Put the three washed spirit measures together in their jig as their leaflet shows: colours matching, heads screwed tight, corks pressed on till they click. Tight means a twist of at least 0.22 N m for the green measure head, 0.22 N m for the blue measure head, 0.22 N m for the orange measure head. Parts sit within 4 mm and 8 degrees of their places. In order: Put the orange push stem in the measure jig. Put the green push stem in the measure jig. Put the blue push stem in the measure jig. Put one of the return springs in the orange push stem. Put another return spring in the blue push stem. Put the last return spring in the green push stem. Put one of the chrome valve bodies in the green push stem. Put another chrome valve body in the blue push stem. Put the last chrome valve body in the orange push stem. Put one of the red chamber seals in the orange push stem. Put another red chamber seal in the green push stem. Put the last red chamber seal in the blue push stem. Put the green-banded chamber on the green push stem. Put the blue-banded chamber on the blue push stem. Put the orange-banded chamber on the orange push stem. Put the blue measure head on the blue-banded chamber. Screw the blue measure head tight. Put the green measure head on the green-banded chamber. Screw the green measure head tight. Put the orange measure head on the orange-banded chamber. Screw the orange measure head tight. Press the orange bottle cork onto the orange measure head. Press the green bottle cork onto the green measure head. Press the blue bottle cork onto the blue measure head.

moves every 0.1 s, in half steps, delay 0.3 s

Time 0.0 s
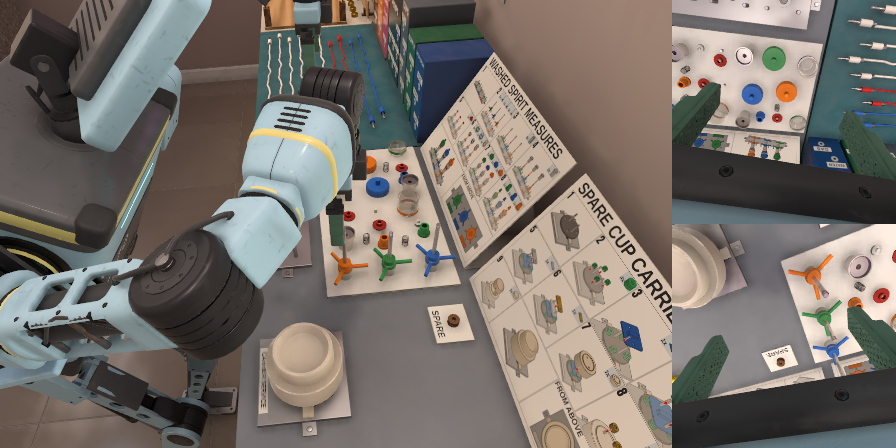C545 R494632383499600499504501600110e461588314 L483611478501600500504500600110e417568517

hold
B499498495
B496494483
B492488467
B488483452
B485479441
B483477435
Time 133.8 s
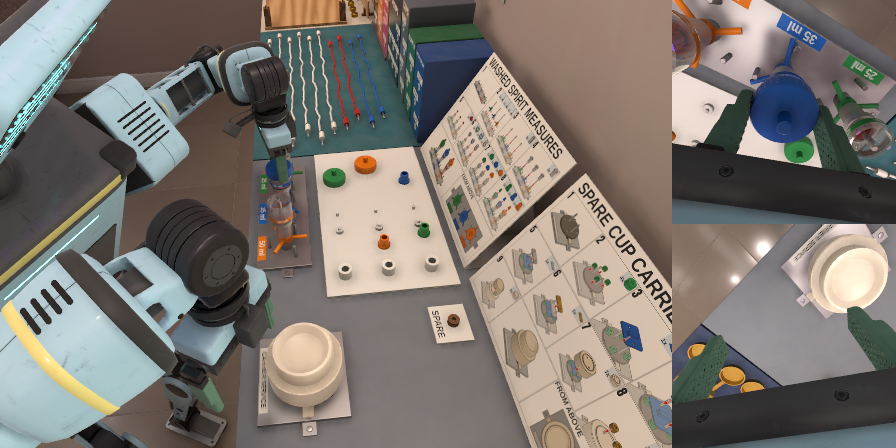C545 R462632319499600500542501591110e406588269 L462657446500600500477500597055e421627506

L498500499499610502500
L498500499500610500500
L498500499500610500500
L500500500499608502500e496496502
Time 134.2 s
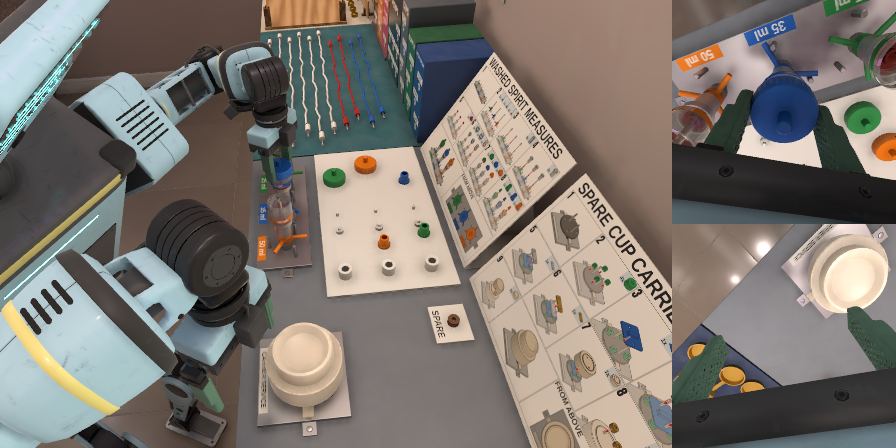C545 R463632319499600500542501591110e406588269 L462657446500600500556500583055e421627506

L500500500499610502500
L498500499499610502500
L498500499499608502500
L498500499500610503500
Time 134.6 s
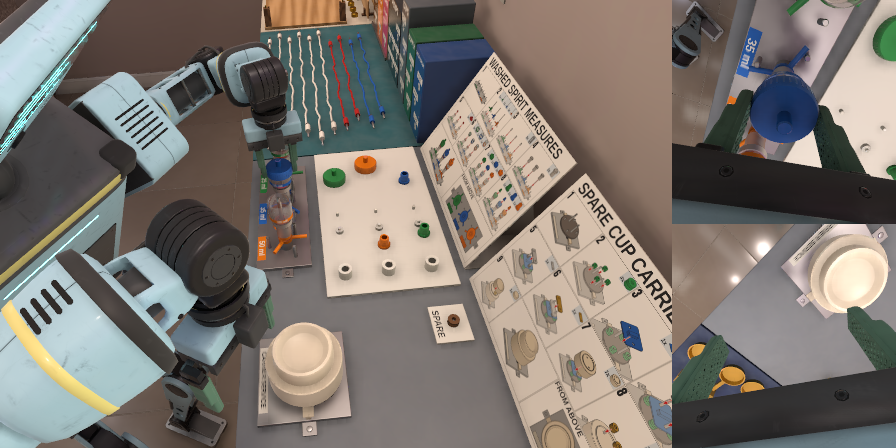C545 R462632319499600500542501591110e406588269 L462657446501600500599499516055e421627506

L500500500500610503500
L499500502499610502500
L499500502499610502500e500500500
L499500502500608500500
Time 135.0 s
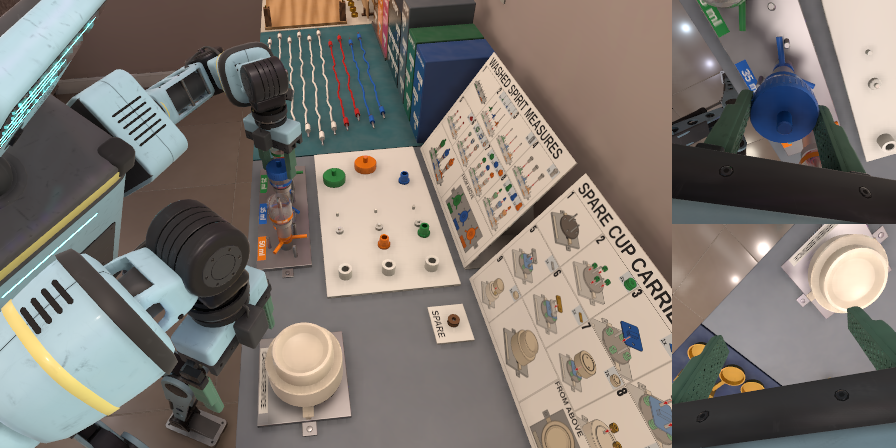C545 R462632319499600500542501591110e406588268 L462657445501600500578499438055e421628506

L500500500502610501500
L500500500502608501500
L500500500500608500500e501498498
L499500502500602500511
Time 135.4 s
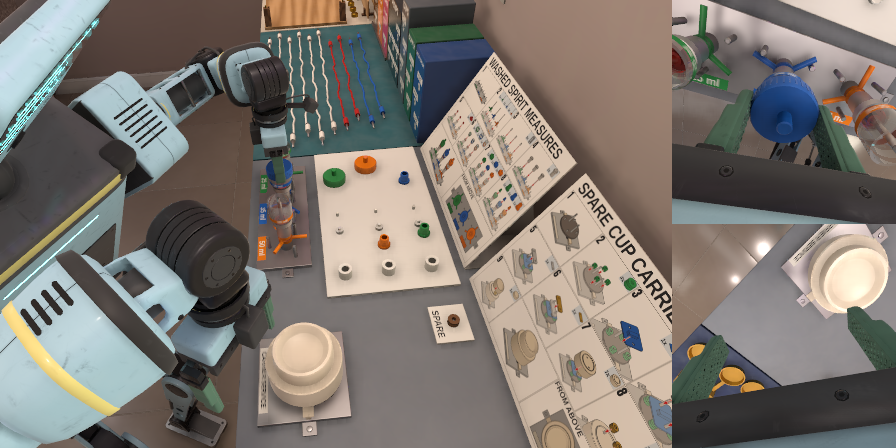C545 R462632319499600500542501591110e406588269 L462657446500600499496499400055e421628505

L500500500500564500500
L500500500500512500500
L500500500500454500500
L500500500500412500500
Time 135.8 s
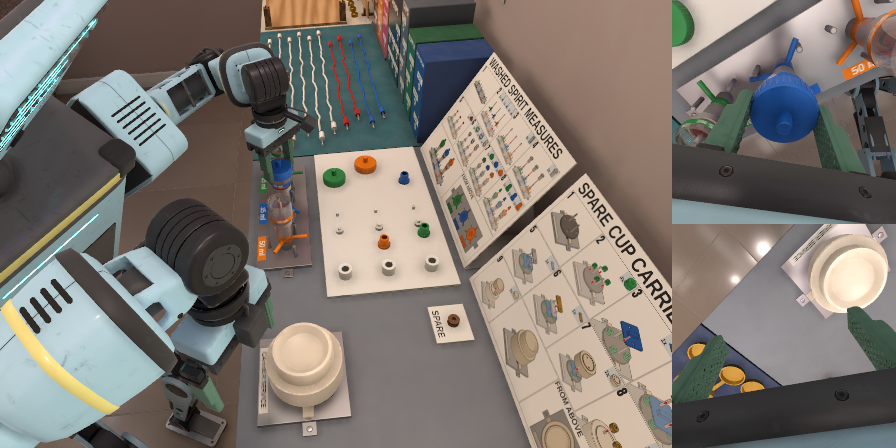C545 R462632319499600500542501591110e406588269 L462657446500600500433500426056e421628505

L500500500500394500500e499496502
L500500500500392500500
L500500500501390498500
L500500500501390498500
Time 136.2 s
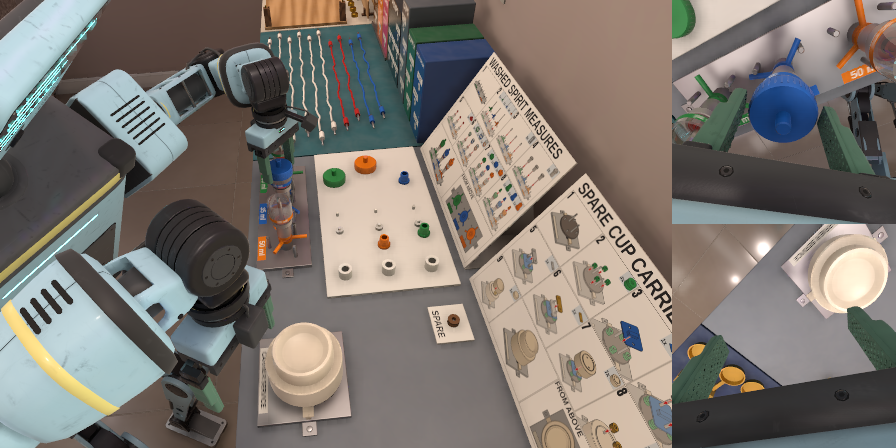C545 R462632319499600500542501591110e406588268 L462657446500600500463500407066e421628505

L500500500500390500500e496492502
L500500500500392500500
L500500500500392500500
L500502500500390500500
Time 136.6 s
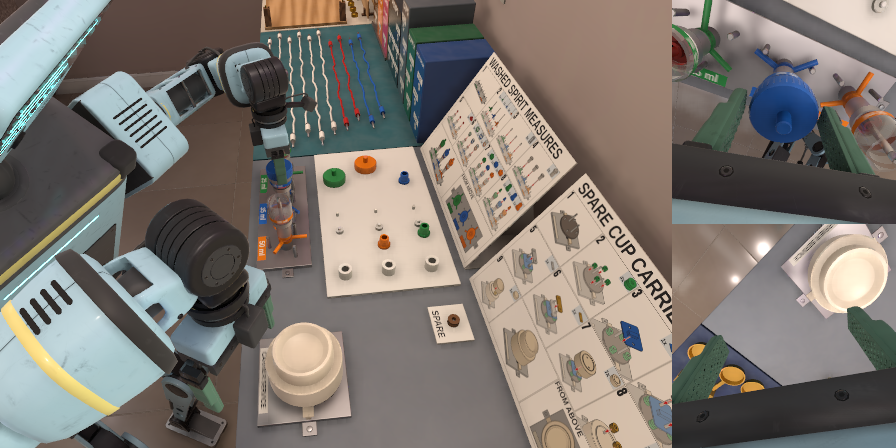C545 R462632319499600500542501591110e406588269 L462657446501600500534500406066e421628505

L500500500500390500500
L500500500500390500500
L500500500502392501500
L500500500502390501500e502492501
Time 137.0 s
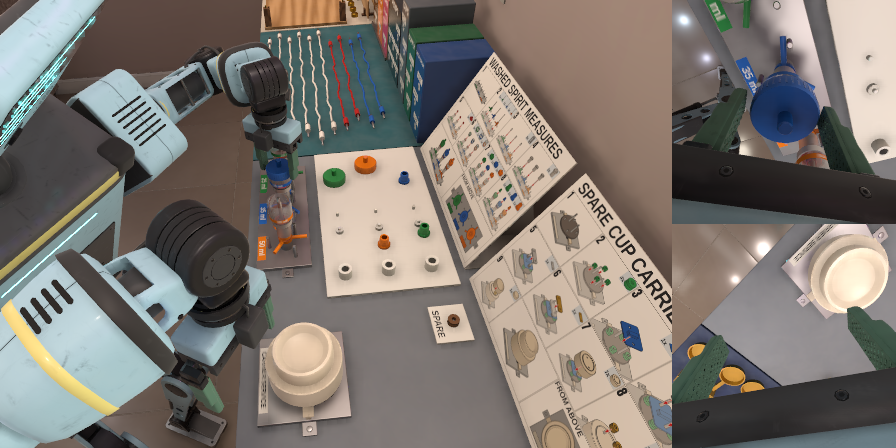C545 R462633319499600500542501591110e406588268 L462657446500600500592499461066e420628506

L500500500500392500500
L500500500500392500500
L500498500501392498500
L500500500501390498500
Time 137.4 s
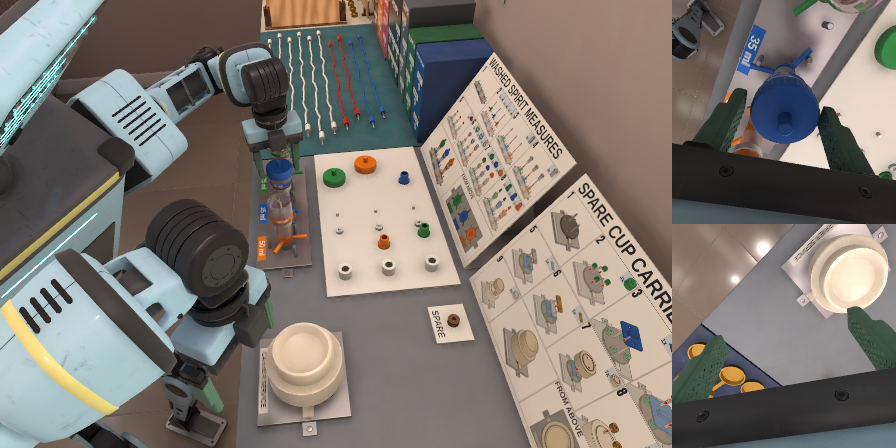C545 R462632319499600500542501591110e406588268 L462657446500600500591500542066e421627506

L500500500500390500500e500496500
L500500500500390500500
L500500500500392500500
L500500500500392500500
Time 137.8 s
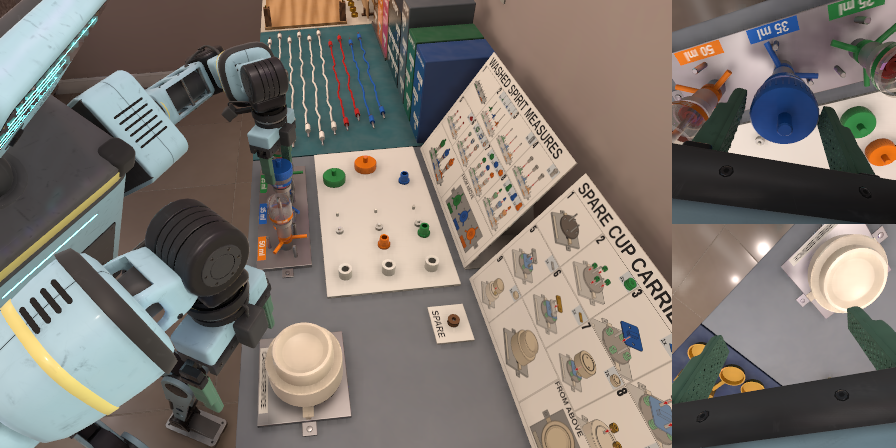C545 R462632319499600500542501591110e406588268 L462657446500600500531499595066e421627506

L500500500500390500500e496492502
L500500500500390500500
L500500500501392498500
L500500500501392498500
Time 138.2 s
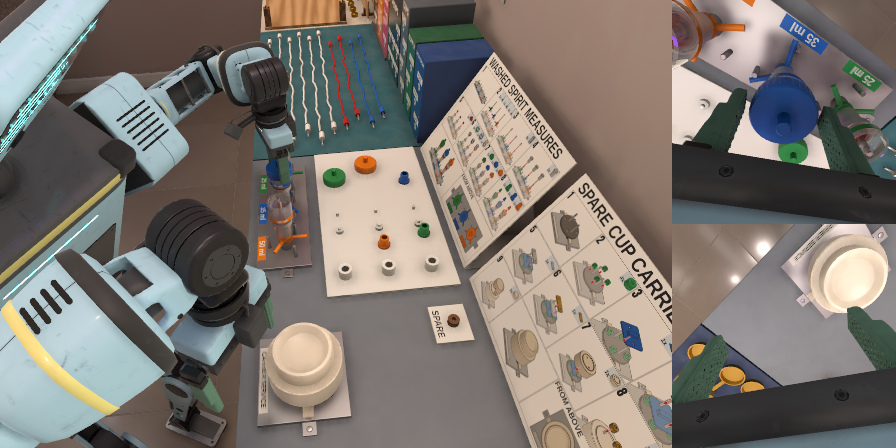C545 R462632319499600500542501591110e406588269 L462657446500600500442500581066e420626506

L500500500500390500500
L500500500500398500484
L500500500500434500500
L500500500500476500500
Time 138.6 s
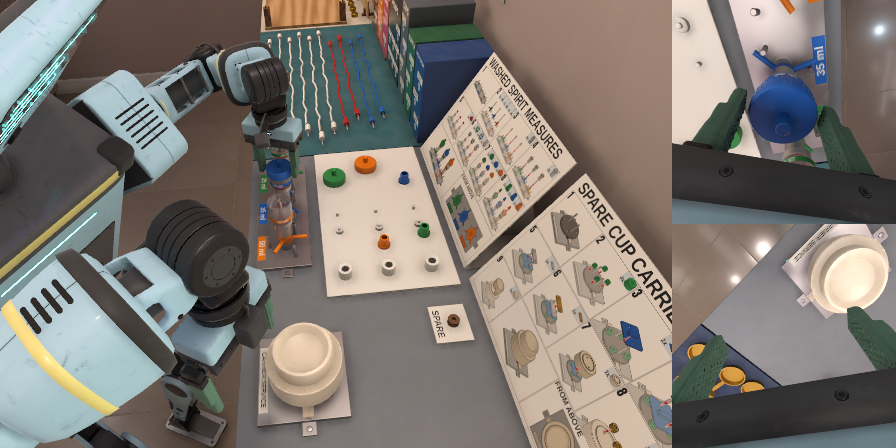C545 R462632319499600500542501591110e406587268 L462657446500600500401500512066e420626506

hold
hold
hold
L500500500500500500490
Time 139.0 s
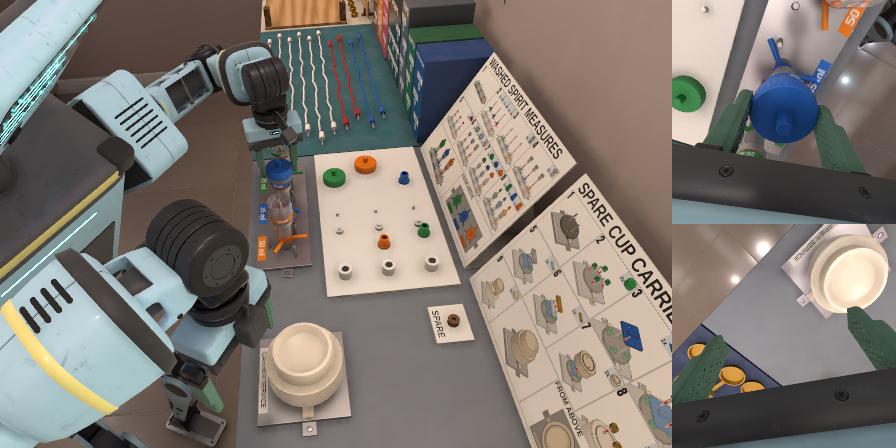C545 R462632319499600500542501591110e406587268 L462657446500600500404500472056e420626506

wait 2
L500500500500546500500
L500500500500592500500
L500500500500610500500e497494503
L500500500500608500500
L500500500500610500500
L500500500499610502500
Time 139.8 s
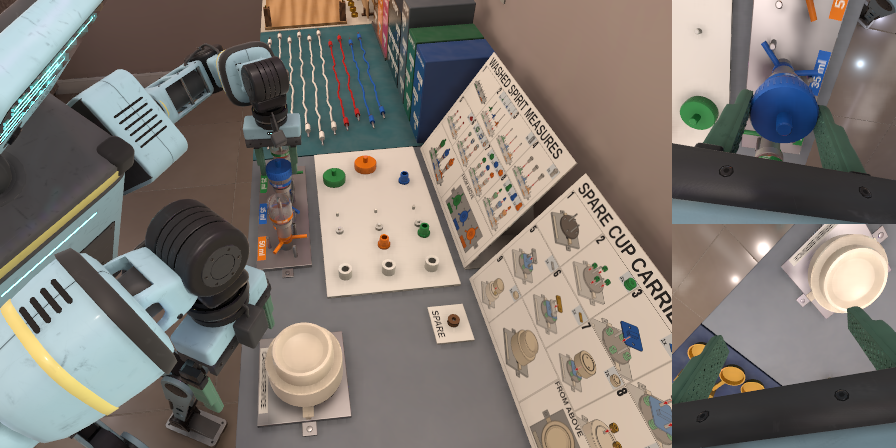C545 R462632319499600500542501591110e406588268 L462657446500600500401500516056e420626506

L500500500499610502500
L498500499499610502500
L498500499499610502500
L500500500499610502500
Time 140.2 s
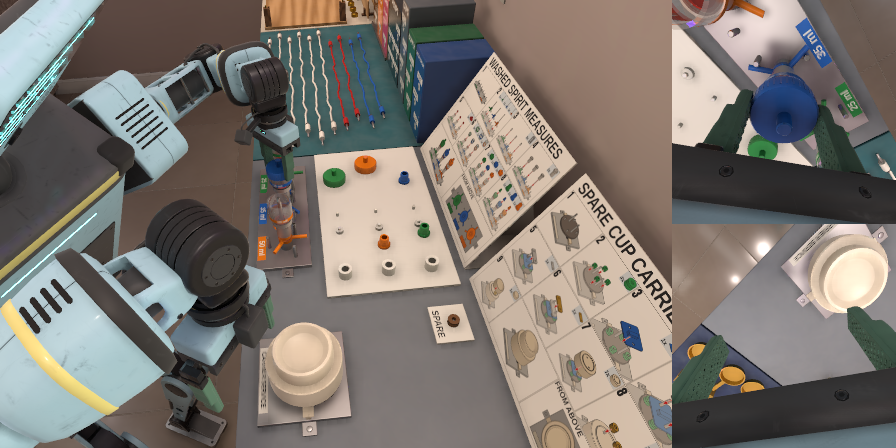C545 R462632319499600500542501591110e406588268 L462657446500600500437500578056e420626506

L500500500499610502500e499496502
L498500499499610502500
L498500499500610500500
L498500499499610502500
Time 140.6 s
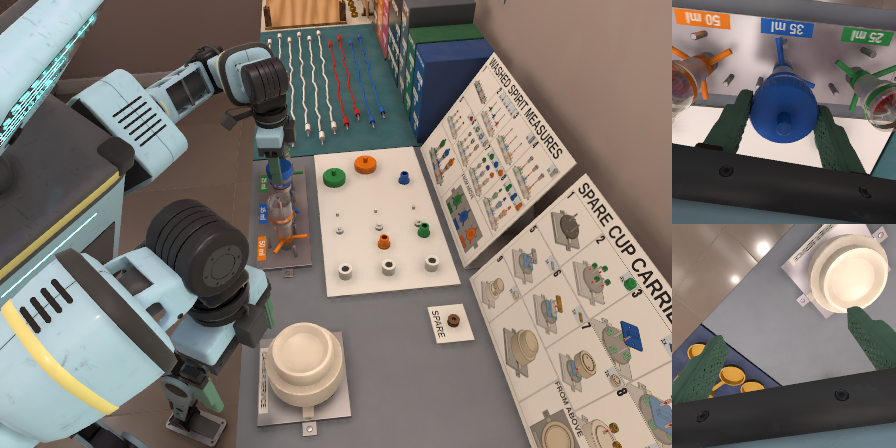C545 R462632319499600500542501591110e406588268 L462657446500600500516500599056e421627506

L498500499499608502500
L498500499499610502500
L498500499499610502500e501498498
L498500499500610503500
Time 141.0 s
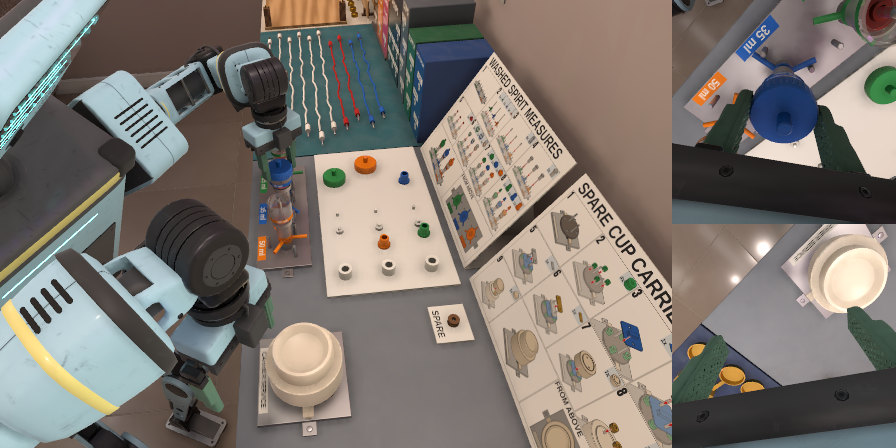C545 R462632319499600500542501591110e406588268 L462657446501600500583499555056e420627506

L498500499500610503500
L499500502500610503500
L499500502499610502500e496498502
L499500502500610503500
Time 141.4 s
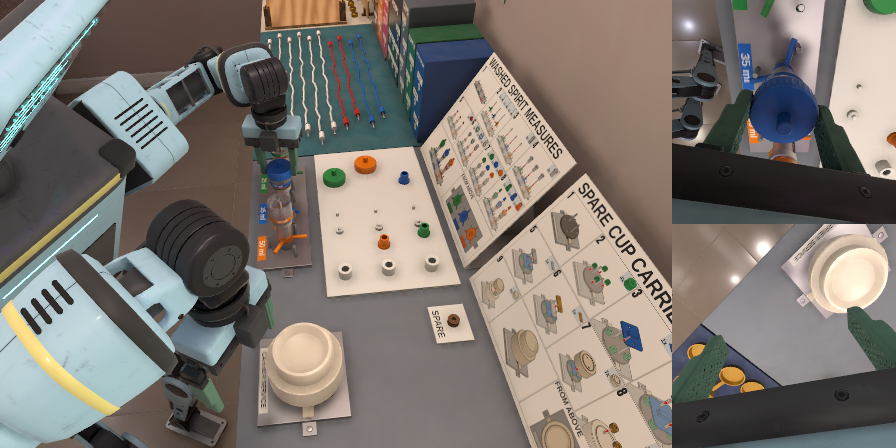C545 R462633319499600500542501591110e406588268 L462657446501600500597499476056e421628506

L497500500502610501500
L500500500502610501500
L500500500502610501500
L499500502500612500500
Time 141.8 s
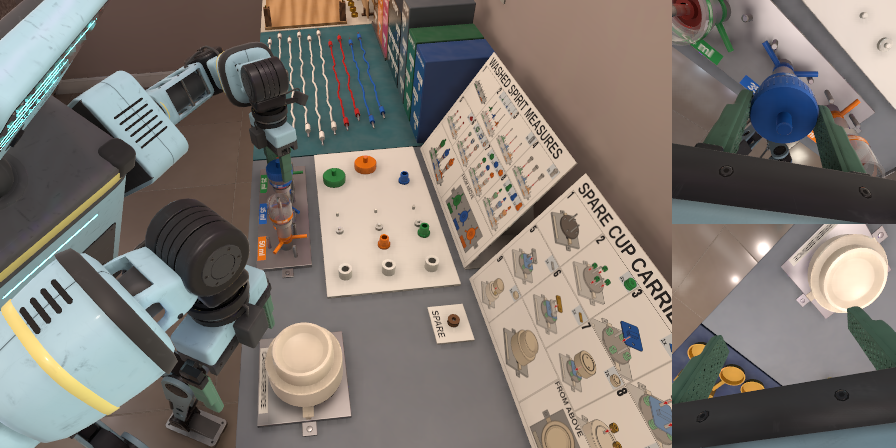C545 R462632319499600500542501591110e406588269 L462657446500600499547499412056e420628506

L499500502500610500500e496496502
L500500500500602500510
L500500500500562500500
L500500500500512500500
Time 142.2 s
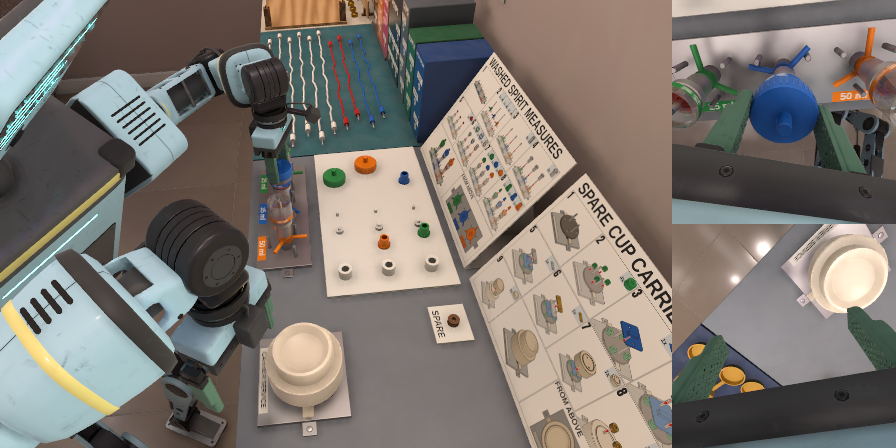C545 R462632319499600500542501591110e406588268 L462657445500600500466500406056e421629505

L500500500500456500500
L500500500500412500500
L500500500500392500500
L500500500502390501500
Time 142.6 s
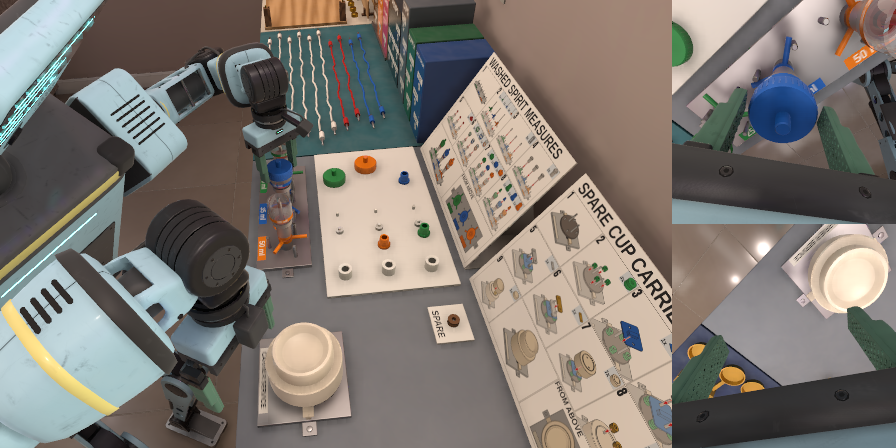C545 R462632319499600500542501591110e406588268 L462657446500600500431500428066e420628506

L500500500502390501500
L500500500500390500500
L500500500501392498500e497494503
L500500500501392498500
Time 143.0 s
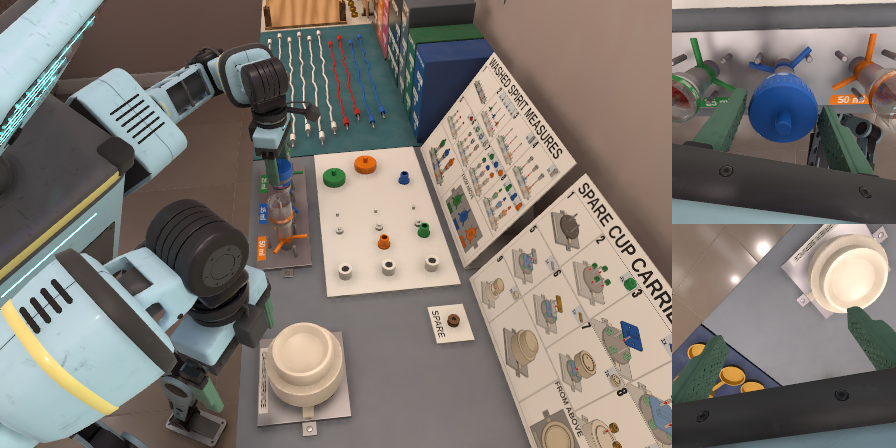C545 R462632319499600500542501591110e406588268 L462657446500600500493500400066e421628505

L500500500500392500500
L502500501500390500500
L500500500500390500500
L500500500500390500500
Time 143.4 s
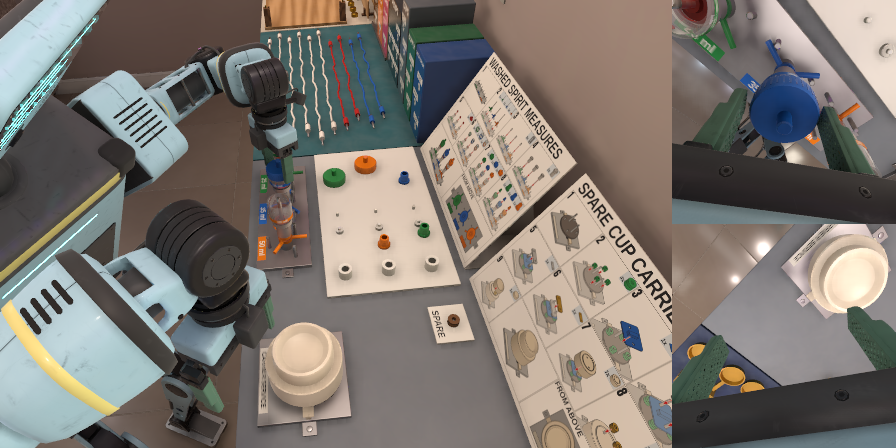C545 R462633319499600500542501591110e406588268 L462657446500600500569500427066e421628506

L500500500500392500500e500494500
L500500500500390500500
L500500500500390500500
L500500500500390500500
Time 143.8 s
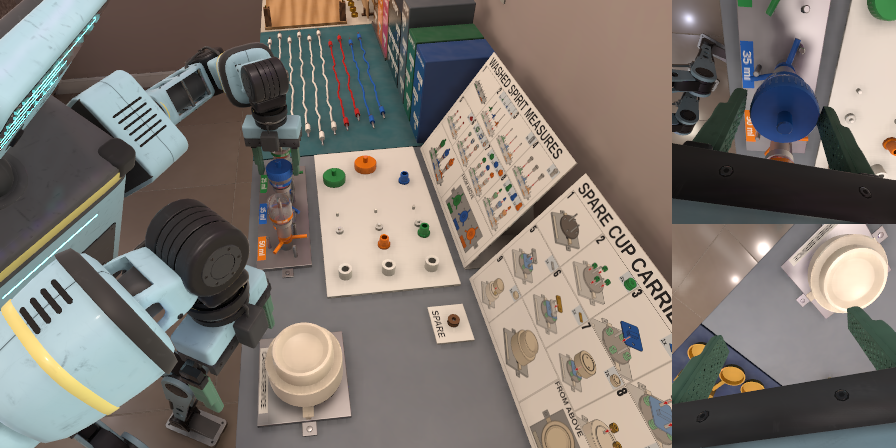C545 R462632319499600500542501591110e406588268 L462657446500600500600500502066e420628506

L500500500502390501500
L500500500502392501500e499490502
L500500500501392498500
L500500500501390498500
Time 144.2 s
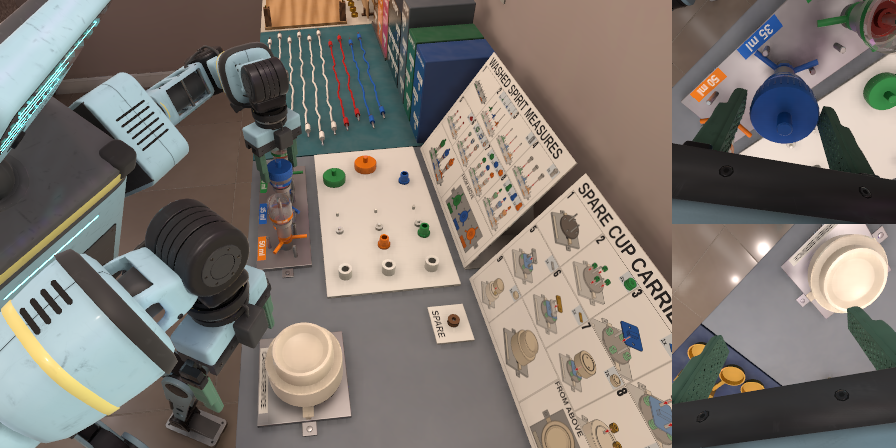C545 R462632319499600500542501591110e406588269 L462657446500600500566500575066e420628506

L500502500500390500500
L500500500500392500500
L500500500500392500500
L500500500500390500500
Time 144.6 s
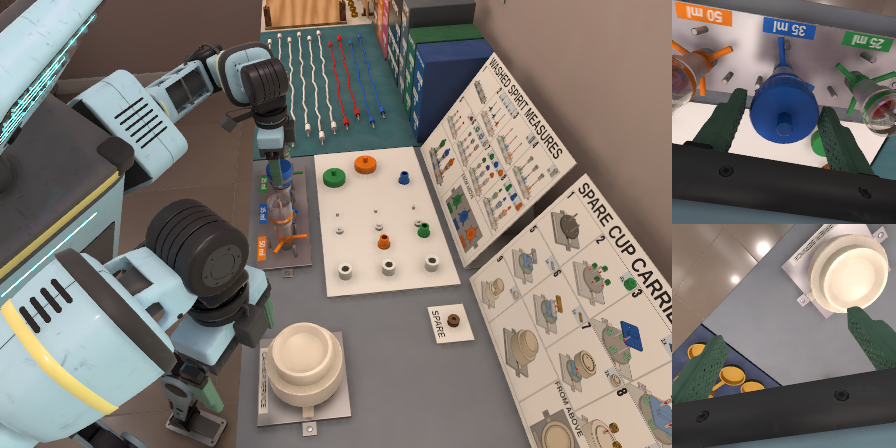C545 R462633319499600500542501591110e406588268 L462657446500600500489500599066e420626506

L500500500501390498500e497492503
L500500500501390498500
L500500500500392500500
L500498500500398500484
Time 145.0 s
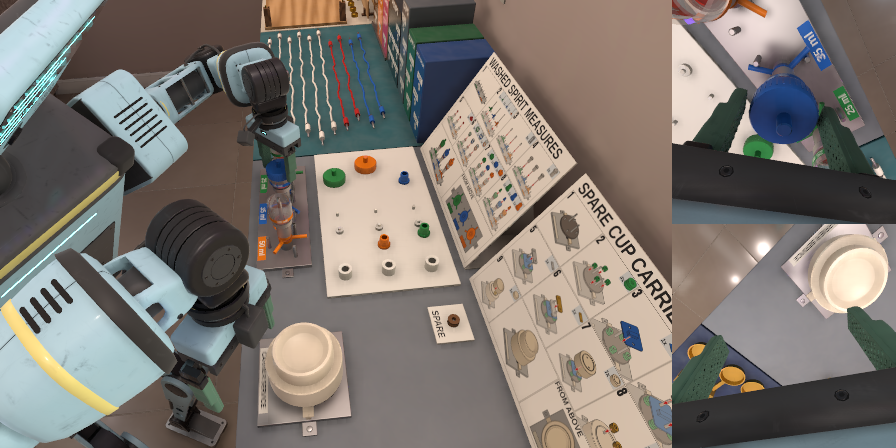C545 R462632319499600500542501591110e406588268 L462657446500600500420500559066e420627506

L500500500500434500500
L500500500500476500500
hold
hold
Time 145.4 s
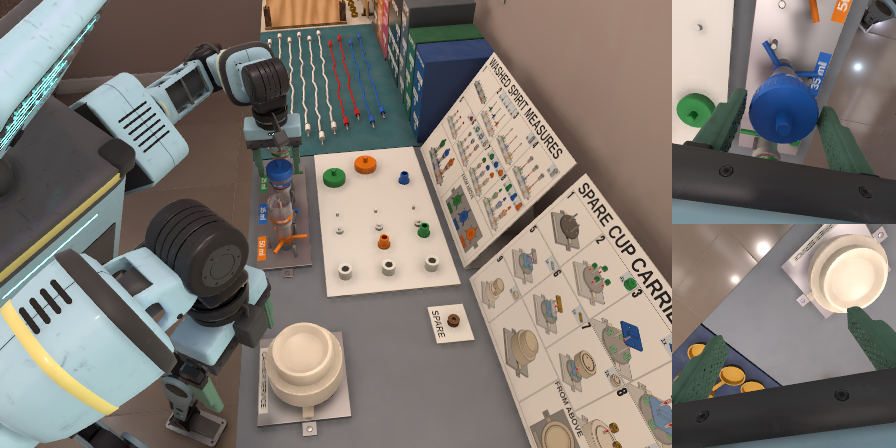C545 R462632319499600500542501591110e406588268 L462657446500600500401500483065e420626506

L500500500500500500491
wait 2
L500500500500546500500
L500500500500592500500
L500500500500608500500
L500500500500610500500e499498502
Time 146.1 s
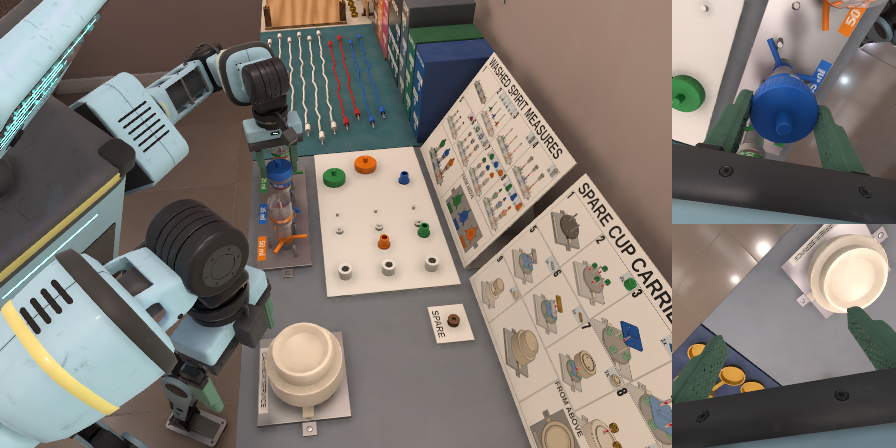C545 R462632319499600500542501591110e406588268 L462657446500600500403500476056e420626506

L500500500499610502500
L500500500499610502500
L498500499499610502500
L498500499499610502500
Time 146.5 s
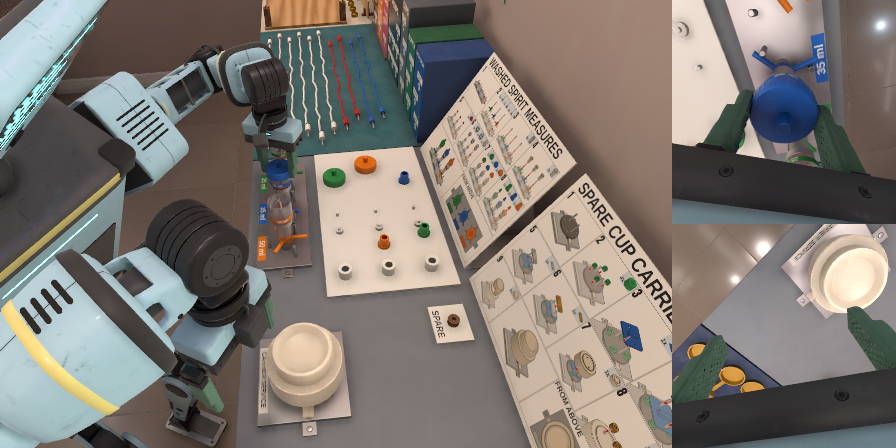C545 R462632319499600500542501591110e406588268 L462657446500600500416500554056e420626506

L500500500499610502500e499498502
L500500500499610502500
L498500499500608500500
L498500499500610500500
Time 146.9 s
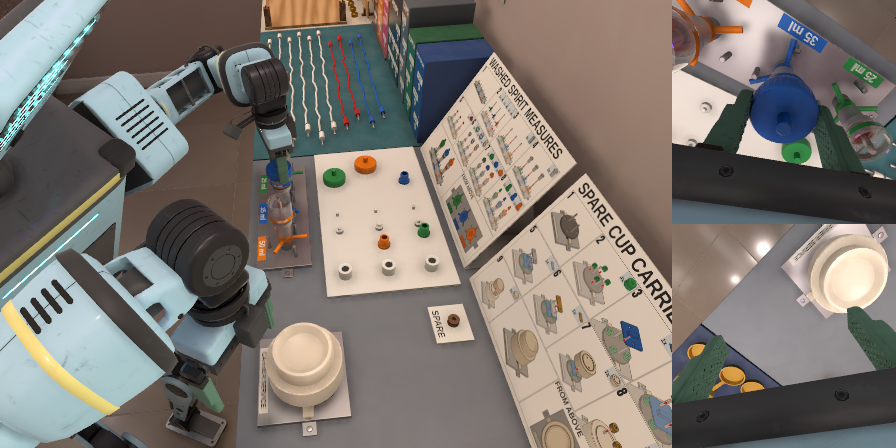C545 R462632319499600500542501591110e406588268 L462657446500600500484500599056e420627506

L500500500499610502500
L500500500499610502500e496496502
L500500500499610502500
L498500499499610502500
